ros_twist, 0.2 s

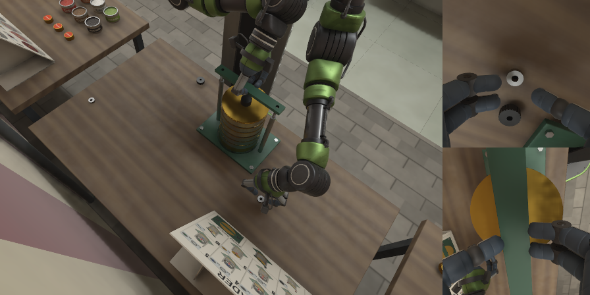R 292 76 256, 2 0 -100, -94 35 -2, 23, tips 0 -21 129, 12 20 131, -12 19 130. L 485 216 34, 0 -1 -100, 0 -100 1, 30, tips 0 24 129, 12 -23 131, -12 -23 131. Base. Camera 788 147 851, -45 -12 -89, -35 93 6

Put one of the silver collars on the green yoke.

right_twist: {linear: {x: 0.001, y: -0.002, z: -0.007}, angular: {x: -0.01, y: -0.04, z: 0.00}}
right_gripper: {position: 0.008}
right_thumb: {thumb_x: 0.000, thumb_y: 0.000, thumb_z: 0.000}
right_index: {index_x: 0.000, index_y: 0.000, index_z: 0.000}
right_middle: {middle_x: 0.000, middle_y: 0.000, middle_z: 0.000}
left_twist: {linear: {x: 0.000, y: 0.000, z: 0.000}, angular: {x: 0.00, y: 0.00, z: 0.00}}
left_gripper: {position: 0.030}
left_thumb: {thumb_x: 0.000, thumb_y: 0.000, thumb_z: 0.000}
left_index: {index_x: 0.000, index_y: 0.000, index_z: 0.000}
left_middle: {middle_x: 0.000, middle_y: 0.000, middle_z: 0.000}
cmd_vel: {linear: {x: 0.000, y: 0.000}, angular: {z: 0.00}}
